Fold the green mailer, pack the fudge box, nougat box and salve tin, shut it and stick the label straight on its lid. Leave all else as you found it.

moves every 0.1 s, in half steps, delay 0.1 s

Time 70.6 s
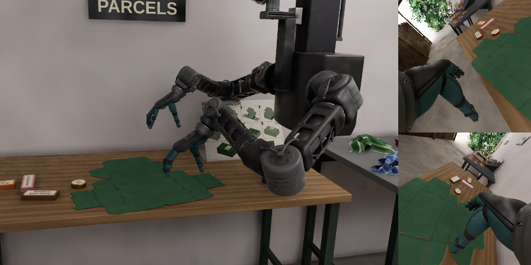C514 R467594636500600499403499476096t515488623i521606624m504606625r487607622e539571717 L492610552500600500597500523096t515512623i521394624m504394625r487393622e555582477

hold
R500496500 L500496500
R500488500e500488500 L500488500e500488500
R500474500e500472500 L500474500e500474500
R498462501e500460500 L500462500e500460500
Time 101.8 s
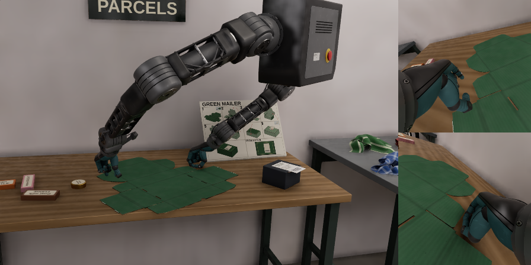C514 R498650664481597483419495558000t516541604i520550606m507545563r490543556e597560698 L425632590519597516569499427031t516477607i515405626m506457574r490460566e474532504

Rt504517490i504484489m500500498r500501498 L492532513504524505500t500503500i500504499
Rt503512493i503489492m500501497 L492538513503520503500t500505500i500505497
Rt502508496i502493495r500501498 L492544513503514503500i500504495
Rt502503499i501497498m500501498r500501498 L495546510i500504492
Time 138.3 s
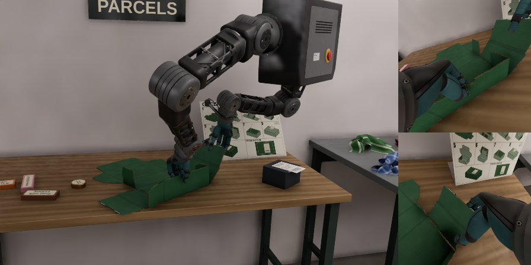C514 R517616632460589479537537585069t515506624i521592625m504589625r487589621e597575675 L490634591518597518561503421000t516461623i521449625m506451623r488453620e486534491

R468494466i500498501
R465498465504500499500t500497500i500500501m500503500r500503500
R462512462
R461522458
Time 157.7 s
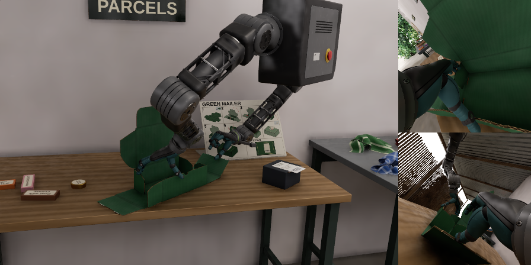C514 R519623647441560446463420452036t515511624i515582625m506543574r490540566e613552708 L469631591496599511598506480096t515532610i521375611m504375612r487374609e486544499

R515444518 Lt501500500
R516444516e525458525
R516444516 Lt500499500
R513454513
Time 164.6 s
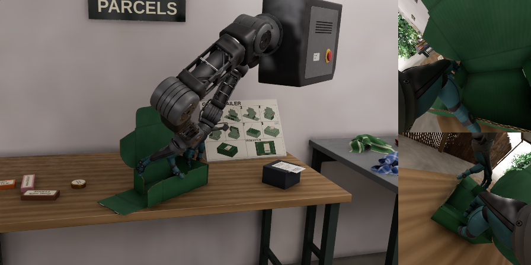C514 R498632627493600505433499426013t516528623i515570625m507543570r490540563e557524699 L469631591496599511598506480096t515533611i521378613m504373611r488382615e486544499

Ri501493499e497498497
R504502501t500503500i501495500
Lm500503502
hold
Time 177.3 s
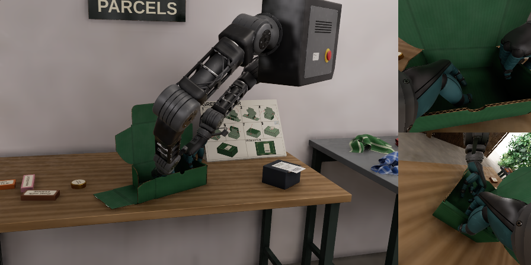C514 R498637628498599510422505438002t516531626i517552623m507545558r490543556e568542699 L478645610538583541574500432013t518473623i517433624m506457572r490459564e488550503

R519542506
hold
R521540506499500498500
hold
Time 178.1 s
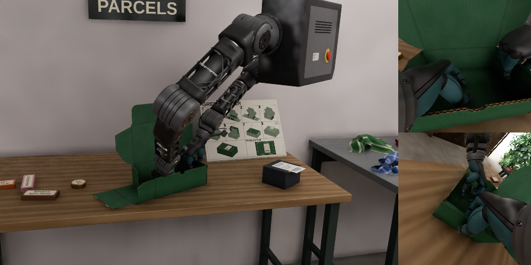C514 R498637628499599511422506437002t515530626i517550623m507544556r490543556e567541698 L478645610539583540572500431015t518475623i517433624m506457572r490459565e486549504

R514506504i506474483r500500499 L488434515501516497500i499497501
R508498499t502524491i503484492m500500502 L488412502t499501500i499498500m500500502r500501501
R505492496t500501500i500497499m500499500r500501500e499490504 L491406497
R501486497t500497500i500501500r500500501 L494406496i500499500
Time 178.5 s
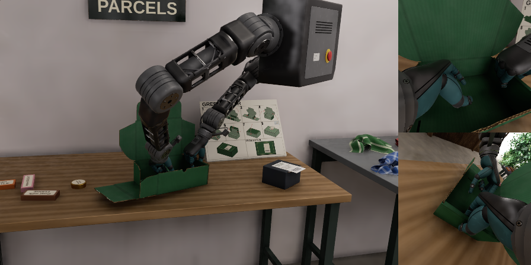C514 R499637628500599511422506438000t515532625i517550623m507545558r490543556e568541699 L475634613543583536564500423021t516478624i515428625m506457573r490459565e474536508

R498482501t500496500i499503500m500499499 L495404497502502499500
R498470501t500501500i500501500 L494422496
R500446500497500503500t500499500i500502500 L499460496
R501428502496500506500t500490499i499516502m500499506r500498504 L500492500
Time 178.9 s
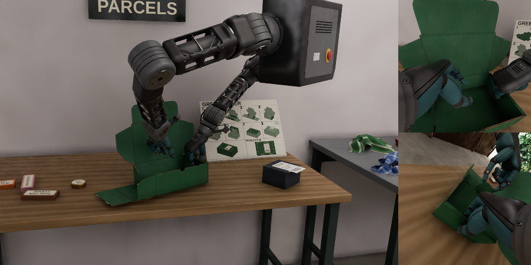C514 R499633628499599510422506437005t515528625i517552623m507544558r490543557e568538701 L474615612543583536563500422022t515479624i515427625m506457574r490460566e471521504

R501420504494500506500t500483498i498523502m500499511r500499505
R502434499496498506500t500488499i499521502r500499505 L501502502500500500500
R499464498t500495500i499512501m499500509r500499505
Rm499500506r500499504
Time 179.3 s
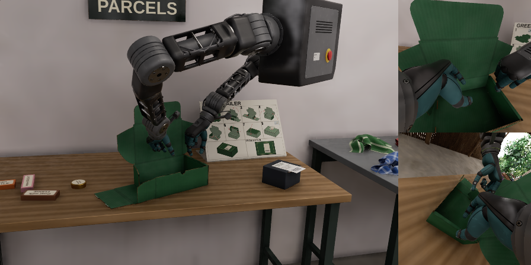C514 R499618628495600507422500437027t515515624i515573625m507543567r490541562e571532707 L474614612544583536563500422022t515479624i515427625m506457574r490460566e470520504

Rm499501505
Rt500501500m500501503
hold
hold
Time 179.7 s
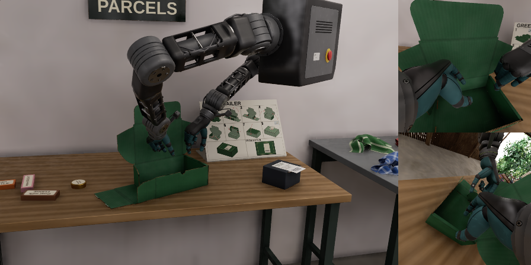C514 R499616628495600507423500437030t515515625i515577626m506544574r490540566e571531707 L474614612544583536563500422022t515479624i515427625m506457574r490460566e470520504

R500502500
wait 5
Le506510494
hold
Le511516490
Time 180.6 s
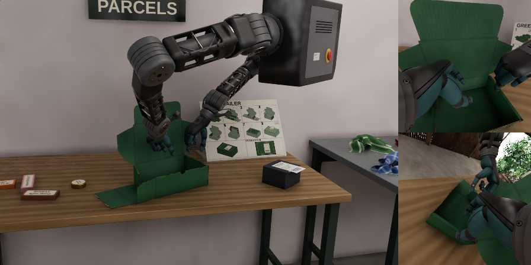C514 R499617628495600507423500437030t515516625i515577626m506544574r490540566e571531707 L474614612544583536563500422022t515479624i515427625m506457574r490460566e471520503

L498500501e513516487
Le515518487
Le513518489
Le515520489
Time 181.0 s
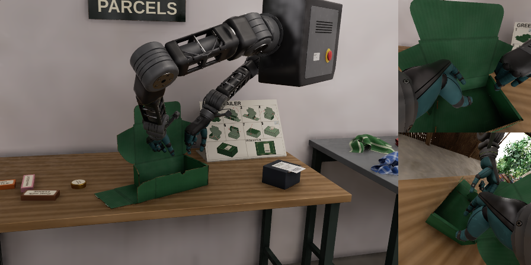C514 R499617628495600507423500437030t515516625i515577626m506544574r490540566e571531707 L474614612544582536563500422022t515479624i515427625m506457574r490460566e473523501

Le516520486
Le517522488
Le519524487
Le521524487
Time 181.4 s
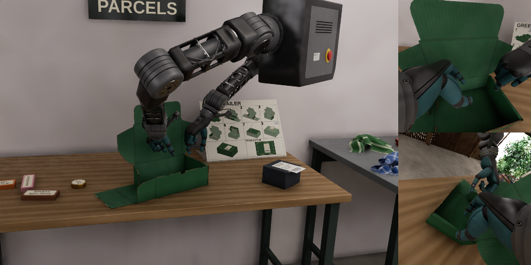C514 R499617628495600507423500437030t515516625i515577626m506544574r490540566e571532707 L474614612544582536563500422022t515479624i515427625m506457574r490460566e476528499

Le523528488
Le525530487
Le528532489
Le532536489
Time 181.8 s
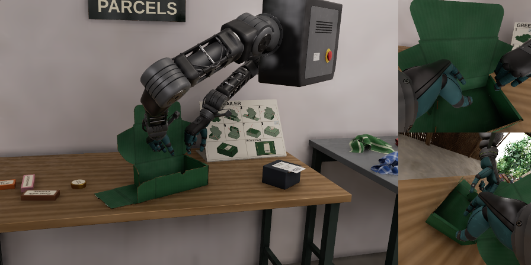C514 R499617628495600507423500437030t515516625i515577626m506544574r490540566e571532707 L474614612544582536563500422022t515479624i515427625m506457574r490460566e481533496

Le535538491
Le539542491
L501500502e544546494
L503502501e549552496
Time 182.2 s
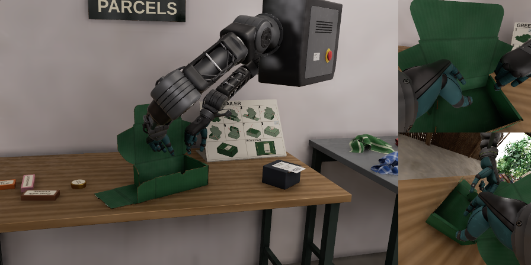C514 R499617628495600507423500437030t515516625i515577626m506544574r490540566e571531707 L474614612544582536563500422022t515479624i515427625m506457574r490460566e488541494

Le557556500
Le554552503
hold
hold
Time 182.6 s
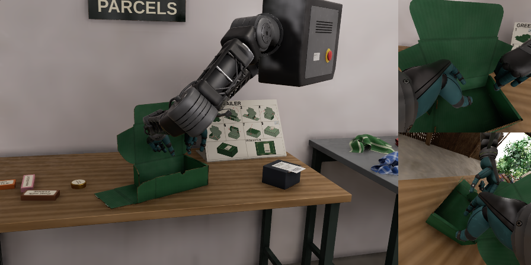C514 R499617628495600507423500437030t515516625i515577626m506544574r490540566e571531707 L474614612544582536563500422022t515479624i515427625m506457574r490460566e499551494

hold
hold
hold
Rt500499500i500502500m500500501 L500500500
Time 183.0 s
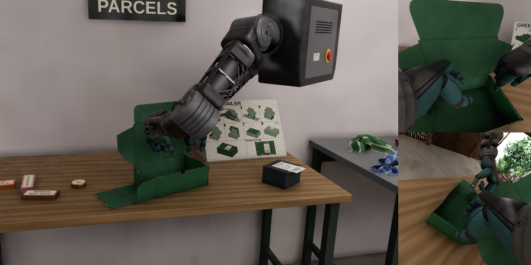C514 R499617628495600507423500437030t515516625i515577626m506544574r490540566e571532707 L474614612544582536563500422022t515479624i515427625m506457574r490460566e500552494

Rt500494501i501509501m499501512r500499505
Rt500484501i503518501m498512533r499502527
Rt500477499i505524499m498541547r498528551
Rt500479498i504519498m499554539r497557550
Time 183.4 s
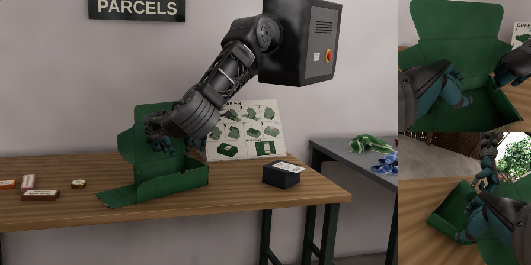C514 R499617628495600507423500437041t515509626i516587627m505544588r490538574e571532707 L474614612544582536563500422022t515479624i515427625m506457574r490460566e500552494

Rt500487497i503511498m500545518r499558529
Rm500525502r500536507
Rm500513499r500517498
Rr500510498
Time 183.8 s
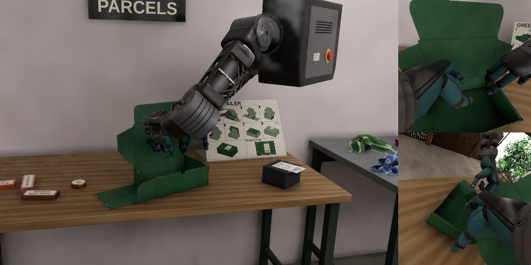C514 R499617628495600507423500437096t515489623i520605624m504598626r488597623e571532707 L474614612544582536563500423022t515479624i515427625m506457574r490460566e500552494

Rt500499500
Lt500501500i500499500
Lt500507502i500492502m499500508r500501504
Lt500519502i501484502m498488532r499499523
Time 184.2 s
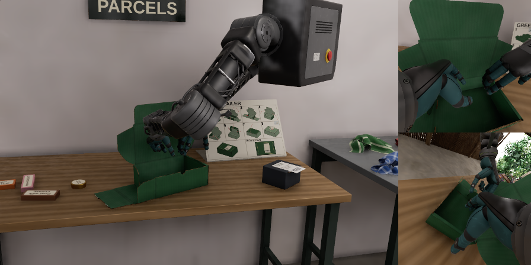C514 R499617628495600507423500437096t515487623i521606624m504606625r488607622e571532707 L474614612544582536563500423022t515479624i515427625m506457574r490460566e500552494

Lt500526500i502474499m497459547r498475549
Lt500526497i504479498m498446540r498448551
Lt500517497i505484497m499453519r498436531
Lm501472503r499459508
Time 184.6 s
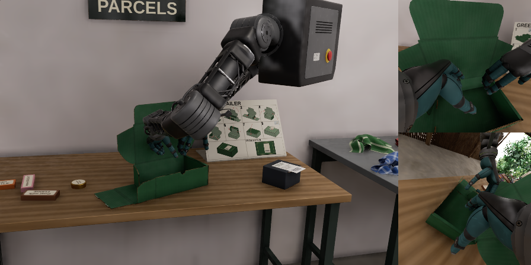C514 R499617628495600507423500437096t515488623i521606624m504606625r488607621e571532707 L474614612544582536563500422076t515504625i517402626m503423622r488440614e500552494

Lm501486500r500478498
hold
hold
R497502491496514501500t500510501i500485501m500489500r500489500 L496502487496494499500t500490501i500514501m500512500r500512500
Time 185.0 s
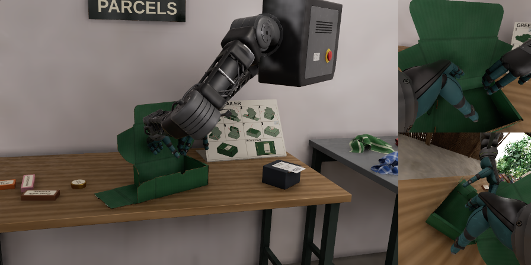C514 R499617628495600507423500437096t515488623i521606624m504606625r488607621e571532707 L474614612544582536563500422096t515512623i521394624m504394625r488395622e500552494

R496502482492528501500t500512501i500484501m500488500r500488500e515540489 L490504476491488497500t500488501i500516501r500512500
R498504475492536501500t500513501i500486501m500488500r500488500e518550484 L487504468489484497500t500485501m500511500r500512500
R494502477492536503500t500513500i500488500m500488500r500488500 L487504468491482497500t500487500i500511500m500512500r500512500
R494502477492536503500t500513500i500488500m500488500r500488500 L486504469491482497500t500489500i500505500m500512500r500510500
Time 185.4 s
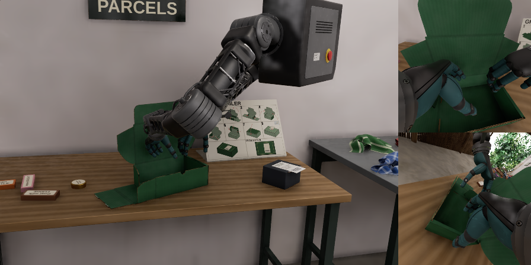C514 R499617625495600503413498450078t515499624i521590625m504594625r488595621e574538705 L472614608543584535568495427078t515501624i521410625m504405625r488406622e501551492

R494502477492534503500t500513500i500489500m500488500r500488500 L487504468489484497500t500494500i500505500m500505500r500505500
R495502478492534503500t500512500i500488500m500488500r500488500 L488504470489484497500t500499500i500501500r500503500e515498489
R495502478492534503500t500511500i500488500m500488500r500488500 L488504470491484497500t500494500i500505500m500501500e516498491
R496502476492534501500t500509500i500488500m500488500r500488500 L488506470490484495500t499500500i500501500m500501500
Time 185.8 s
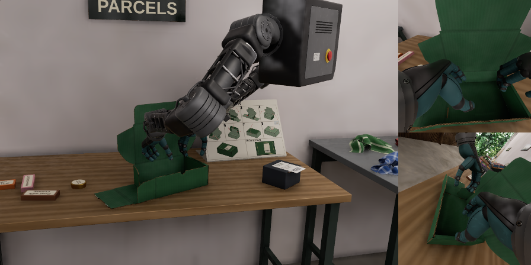C514 R497617620494600499404494474049t515514624i521576626m504580625r488580622e577548700 L469615601540585534577489437061t515491624i521416625m504414626r488415622e503549489

R496502476492534501500t500509500i500494500m500489500r500489500 L486504471491484497500t500492500i500504500m500503500
R495502478492536503500t500508500i500496500m500495500r500495500 L486504471489484497500t500501500i500499500
R497502478492536503500t500503500m500496500r500496500 L488504470489484497500i500499500
R496504476492534503500t500504500e498532463 L488506470491484497500
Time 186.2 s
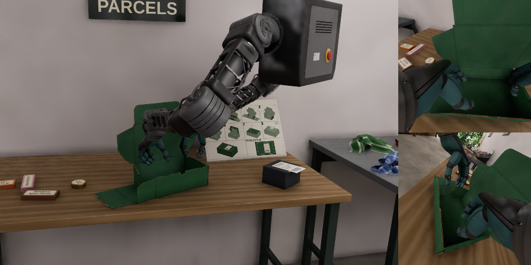C514 R496617615493600494400493499025t515525624i521566626m504566625r488567622e578557693 L467616595538587532583483447053t515486624i521419625m504416626r488417622e506549486

R494502477492534503500t500504499i500497499m500497499e496528461 L486504471491484497500
R495502478492534503500t500502500i501500500m500499500 L488504470491484497500
R497502478492534503500 L487504468489484497500
R498504475492534501500 L487506468488482496500
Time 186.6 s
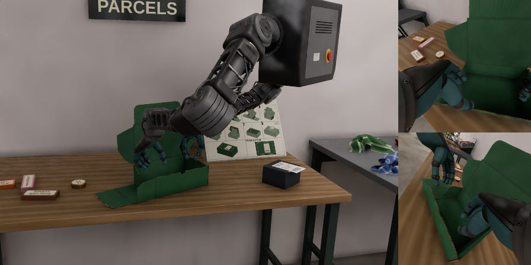C514 R495618611489599490403492524019t515529624i521563625m504564625r488565622e578563684 L464617589537588530588477459057t515489624i521417625m504417626r488417622e508548485

R496504476494536500500i500501500 L486504471489482497500
R494502477494536502500 L486504471491484497500
R496502476492534503500e494518451 L488504470491484497500
R496506476492534503500e494516451 L488504470491484497500
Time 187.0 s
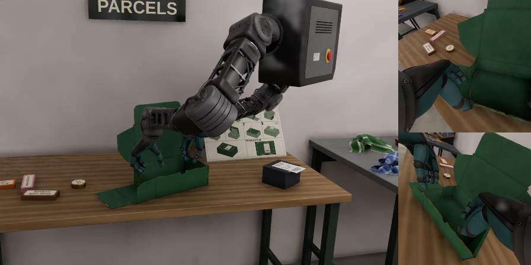C514 R494618606486598487413494549021t515529624i521565625m504564626r488565622e578569674 L461618582535589528592472472057t515489624i521417625m504417626r488417622e510547484

R495510478492534503500e496516449 L486504471489484497500
R497524478494530500500e500516449 L487504468488484496500
R498536482494526500500e502514455 L486504471491484497500
R499544490496516501500e503510470 L486504471491484497500
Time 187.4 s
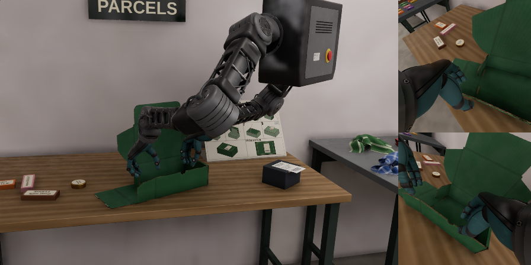C514 R493621601482597485427496568021t515529624i521565625m504564626r488565622e578572664 L459619576535590525594468485057t515489624i521417625m504417626r488417622e510547483

R501546496 L486506471489484497500
R500546500 L486504471489484497500
R501544502 L487504473491484497500
R500528500 L494502481493490498500
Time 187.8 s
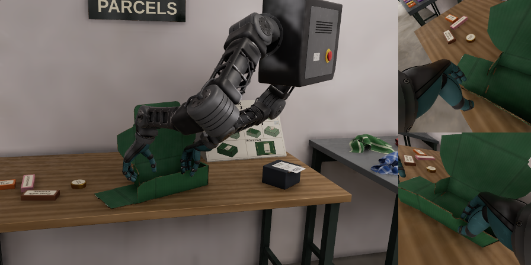C514 R493630599480597485432497573021t515529624i521565625m504564626r488565622e579574659 L456620570534591523594466499057t515489624i521417625m504417626r488417622e511547483

R500510500
L500500500
Rt500505500i500495500m500495500r500495500
hold
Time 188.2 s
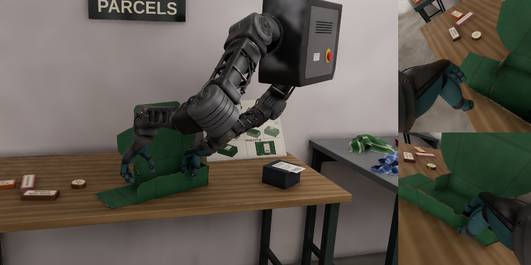C514 R493633599480597485432497573021t515529624i521565625m504564626r488565622e579574658 L455621567534592522594465504057t515489624i521417625m504417626r488417622e511547483

Rt500505500i500495500m500494500r500495500
Rt500505500i500495500m500494500r500495500
Rt500505500i500495500m500494500r500495500
Rt500505500i500495500m500494500r500495500
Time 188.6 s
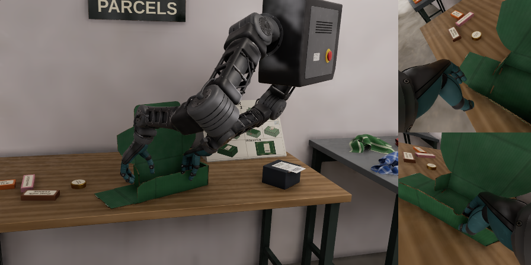C514 R493633599480597485432497573007t515535625i521558626m504557626r488558622e579574658 L455621567534592521594465504057t515489624i521417625m504417626r488417622e511547483

Rt500505500i500494500m500495500r500495500
Rt500505500i500494500r500495500
Rt500506497i499496498m500497498r500493500
Rt502521491i499489494m500493496
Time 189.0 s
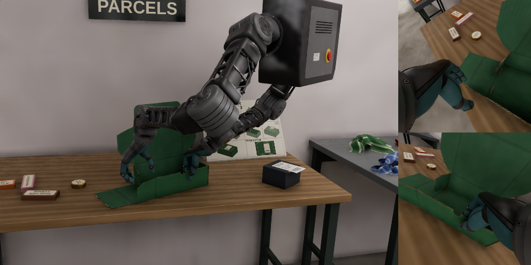C514 R493633600480597485432497573000t515538625i522554627m504553626r488552622e579574658 L455621567534592521594465504057t515489624i521417625m504417626r488417622e511547483

Rt504534482i498481490m501490494
Rt505537479i498480489m501489494r501494497
R500500500i498480490r501492496
Ri498479490
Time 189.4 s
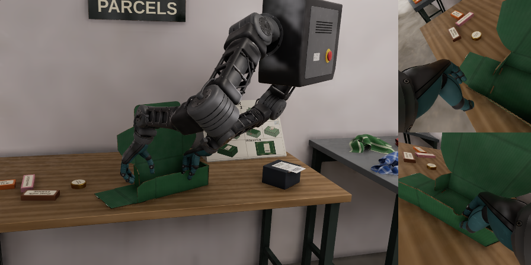C514 R493634599480597485432497573000t516541624i522553625m504552625r487550622e579574658 L455621567534592521594465504057t515489624i521417625m504417626r488417622e511547483

hold
Rt504535480
hold
hold
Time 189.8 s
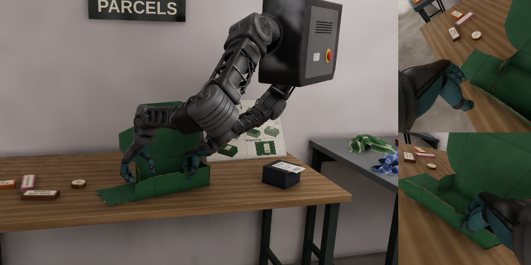C514 R493634599480597485432497573000t516541624i521553625m504551625r487548622e579574658 L455621567534592521594465504057t515489624i521417625m504417626r488417622e511547483

hold
Ri499478488
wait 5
R500498500
hold
hold
hold
R499500503500494500500t502535480i497478489 L508500493500494500500
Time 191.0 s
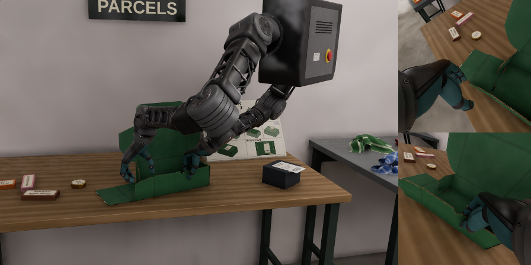C514 R493633599480597485432497573000t517541624i522553625m504551625r487547622e579574658 L455621567534592521594465504057t515489624i521417625m504417626r488417622e511547483

R499500504500488500500 L516500486500486500500
R500500506500482500500 L525502481500482500500
R497500505500480500500 L527500480500480500500
R496500508500476500500e496488533 L530500477500476500500
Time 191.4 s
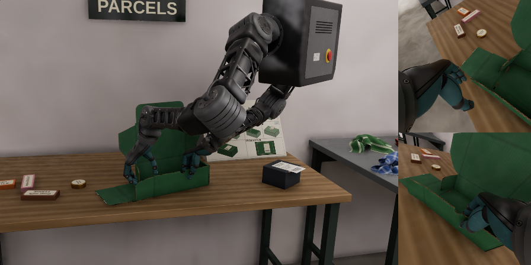C514 R493633600481597483425497566000t517541624i522554625m504550625r487546621e579574661 L458621565531592525593465513057t515489624i521417625m504417626r488417622e515547481

R494500508499474498500 L533500479500474500500
R496498512499472498500 L537502479500474500500
R496500512500472500500 L540502480500474500500e547504491
R493500511500472500500 L541500482500472500500e547504495
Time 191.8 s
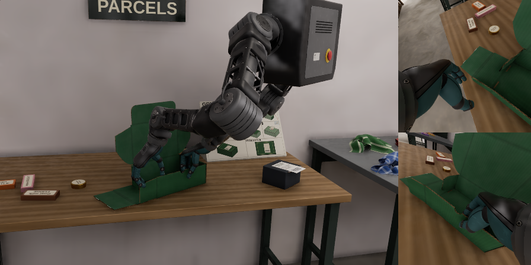C514 R492633602485597480414497551000t517541624i522554625m504550625r487546621e579571668 L465621560526592530589465530057t515489624i521417625m504417626r488417622e524548479

R491500511500472500500 L540500487500472500500
R489498512499472498500 L539500489500472500500
R489500512499474498500 L537502492499474498500
R489498510498476501500t501535481i497476488m501492496r501497499e487478530 L534500495499476498500
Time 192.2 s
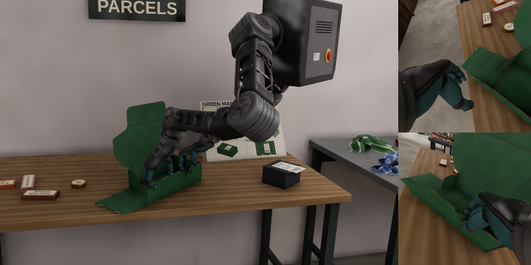C514 R490633604489597478406497533000t517541624i522554625m504550625r487546621e578568675 L473621558519592535581465547057t515489624i521417625m504417626r488417622e535549479

R490500509498478501500 L530500496500478500500
R490498509500480500500 L529500499500482500500
R492500507500484500500 L525506498500486500500
R495500504500490500500 L513522500500492500500
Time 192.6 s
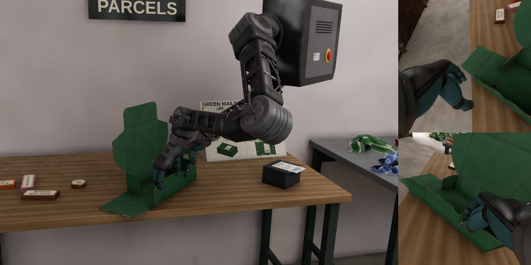C514 R489633606492597476402497519000t517541624i521554626m506550625r488546621e576564680 L479621557514592537573465558057t515489624i521417625m504417626r488417622e543551480

L504540499500496500500
L500550500e499512509
L500552500e497512509
L500552500e497512511
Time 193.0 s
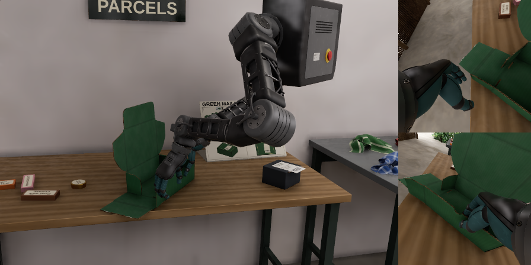C514 R488633606493597476401497516000t517541624i521554626m506550625r488546621e575563681 L480629557513592538571465560057t515489624i521417625m504417626r488417622e545554482

L500548500
L502532499
hold
L499500498
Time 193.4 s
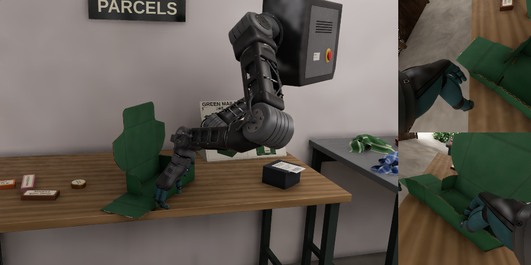C514 R488633606493597476401497516000t517541624i521554626m506550625r488546621e575563681 L480637557513592538571465560057t515489624i521417625m504417626r488417622e545556485

Rt500535480m499491495
hold
hold
R500500500499494498500 L512500498500494500500
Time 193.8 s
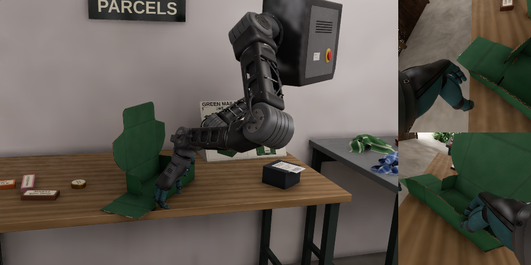C514 R488633606493597476401497516000t516541624i521554626m503550625r488546621e575563681 L480637557513592538571465560057t515489624i521417625m504417626r488417622e545556485

R501500502499488498500 L525500498500488500500
R501500504500484500500 L535502499500484500500
R503500501500482500500 L529502499500484500500
R500498500500482500500t500535480i498476487m502493496r501497498 L494500496500500500500
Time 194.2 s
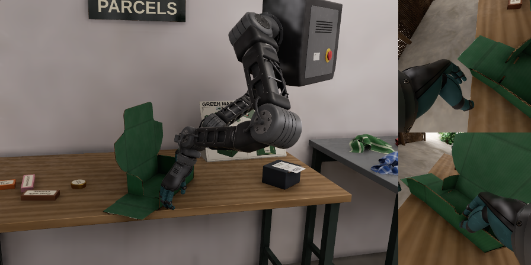C514 R488633607495597476400497508000t516541624i521554626m503550625r488546621e574562682 L485637557510592539566465566057t515489624i521417625m504417626r488417622e550557486

R498498501500484500500 L458498493500516500500
R496500501500490500500 L457496491500516500500
L482498496
Le492496494
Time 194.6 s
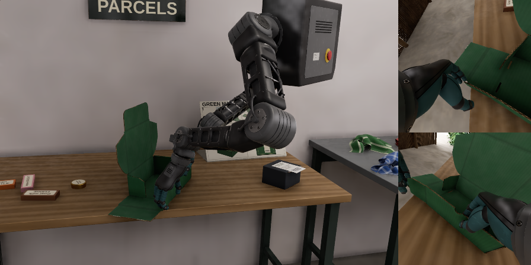C514 R488633607497597475400497498000t516541624i520554625m505550625r488546621e573559685 L479636555513592538570465562057t515489624i521417625m504417626r488417622e547556485

hold
hold
R500504500 L480500498500502500500
R502510499 L465500497500504500500
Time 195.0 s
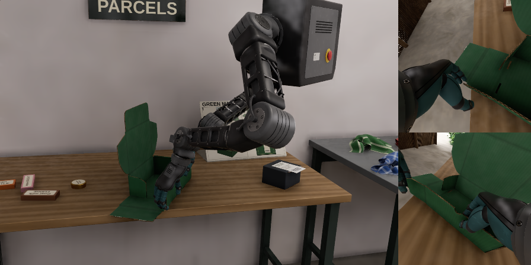C514 R488633607497597475400497498000t516541624i520554625m505550625r488546621e573559685 L480637555513592538570464562057t515489624i521417625m504417626r488417622e546556484

R497510499 L453498499
L454498502
L454498509
L456498519
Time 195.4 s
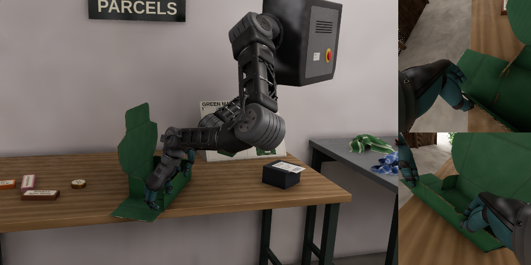C514 R488634607497597475400497498000t516541624i520553625m505550625r488546621e573559684 L471637555514591538571464560058t514490624i521417625m504417626r488417622e540557485

L461498528
L468500536e465524527
Rt499534481 L479500545t503500500e468524530
L487500551
